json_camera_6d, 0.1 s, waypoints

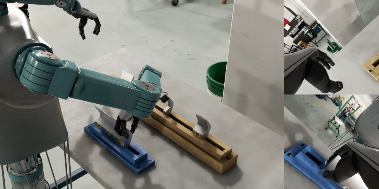R -50 139 1608, -3 82 57, -77 35 -54, 17, tips 15 29 124, 21 61 126, 3 62 125. L -228 -264 1923, 0 82 57, -75 38 -54, 50, tips 15 -14 124, 21 -79 125, 4 -79 125. Base. Camera 1111, -1 -82 -57
{"right": {"position": [-0.050, 0.139, 1.608], "rotation": [0.642, 0.454, -0.617, -0.766, 0.346, -0.542], "gripper": 0.017, "thumb": [0.015, 0.029, 0.124], "index": [0.021, 0.061, 0.126], "middle": [0.003, 0.062, 0.125]}, "left": {"position": [-0.228, -0.264, 1.923], "rotation": [0.660, 0.425, -0.620, -0.751, 0.378, -0.541], "gripper": 0.050, "thumb": [0.015, -0.014, 0.124], "index": [0.021, -0.079, 0.125], "middle": [0.004, -0.079, 0.125]}, "base": [0.000, 0.000, 0.000]}

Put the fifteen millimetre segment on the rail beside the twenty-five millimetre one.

{"right": {"position": [-0.050, 0.139, 1.608], "rotation": [0.649, 0.444, -0.618, -0.760, 0.353, -0.545], "gripper": 0.041, "thumb": [0.015, 0.016, 0.124], "index": [0.021, 0.076, 0.126], "middle": [0.003, 0.076, 0.125]}, "left": {"position": [-0.228, -0.264, 1.923], "rotation": [0.660, 0.425, -0.620, -0.751, 0.378, -0.540], "gripper": 0.050, "thumb": [0.015, -0.014, 0.124], "index": [0.022, -0.079, 0.125], "middle": [0.004, -0.079, 0.125]}, "base": [0.000, 0.000, 0.000]}
